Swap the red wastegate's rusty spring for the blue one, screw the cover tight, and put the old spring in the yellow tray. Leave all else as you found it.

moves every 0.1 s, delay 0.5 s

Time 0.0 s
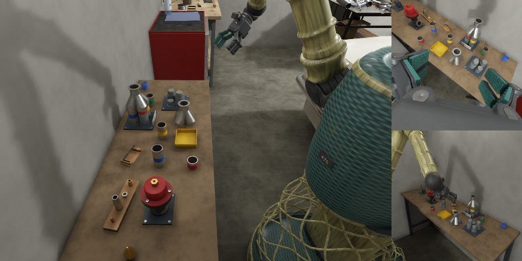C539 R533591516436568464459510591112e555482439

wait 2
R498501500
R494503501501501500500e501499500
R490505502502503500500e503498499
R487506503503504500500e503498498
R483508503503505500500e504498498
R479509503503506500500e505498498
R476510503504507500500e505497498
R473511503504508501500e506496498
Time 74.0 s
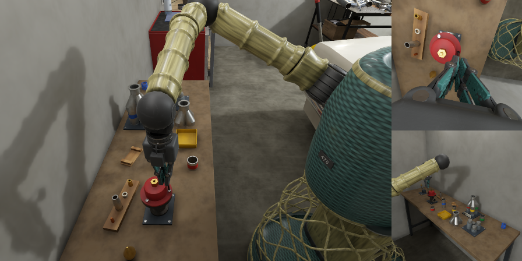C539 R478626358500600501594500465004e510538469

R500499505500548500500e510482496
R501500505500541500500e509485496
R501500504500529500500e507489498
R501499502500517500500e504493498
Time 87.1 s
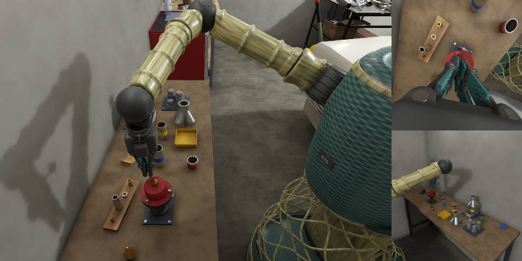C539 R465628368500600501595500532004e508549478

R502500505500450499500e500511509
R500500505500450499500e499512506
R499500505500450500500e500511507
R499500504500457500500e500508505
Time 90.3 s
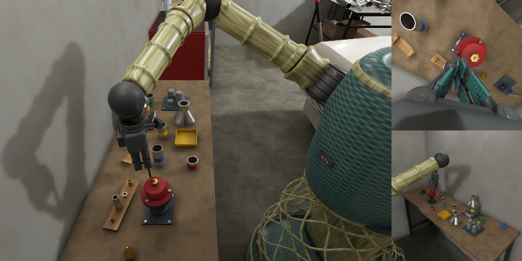C539 R460626371501600500506500400004e513535473

R505499503500550500500e511479491
R505500502500545500500e510481490
R504500501500535500500e508484491
R503499501500523500500e506489493
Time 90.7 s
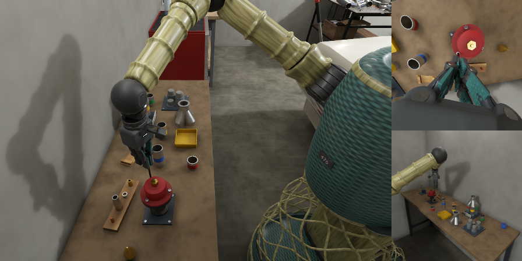C539 R461626374500600499432500427004e517526471

R502499501501512500500
hold
R500500499
hold
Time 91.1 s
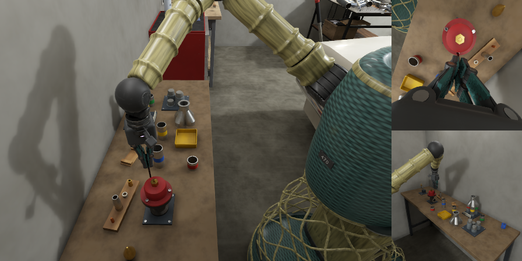C539 R463626375500600499401500484004e521518467

hold
hold
R500500500
R500502500
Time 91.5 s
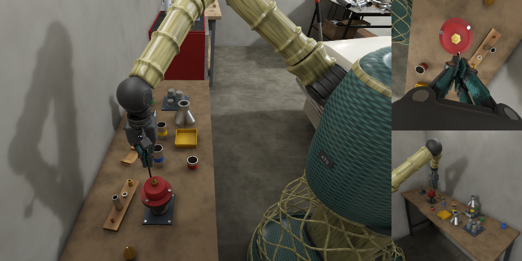C539 R464626375500600500400500495004e522516466

R500504500
R501505499
R501503499
hold
hold
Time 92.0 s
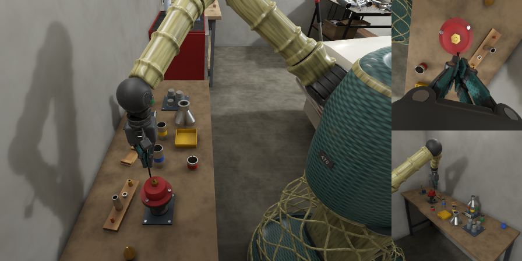C539 R463626375500600500400500495004e522517466

R499501500500487500500e495509506
R497501499500472500500
R495501498500460499500e489521512
R495501497500452499500e488524512
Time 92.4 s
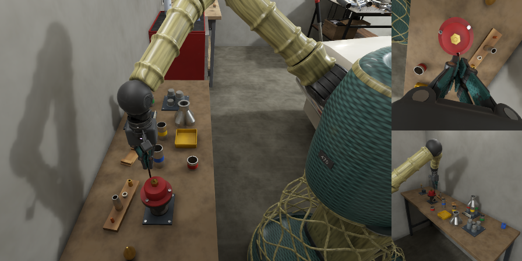C539 R463628375500600500400500495004e522517465

R495500495500448499500e488524511
R496500494499447500500e489522509
R497501494499446500500e490521508
R498500494499447499500e490521507
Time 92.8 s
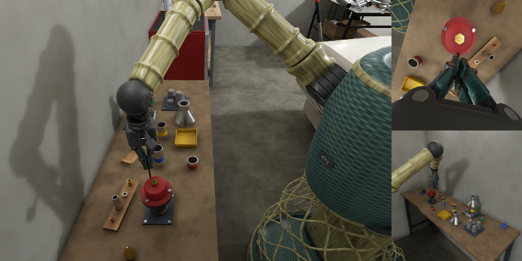C539 R463628375500600500405500468004e520519467

R499500493500448499500e491519504
R501500493500447500500e492517503
R502500493499446500500e493517504
R503500494499447500500e494515504
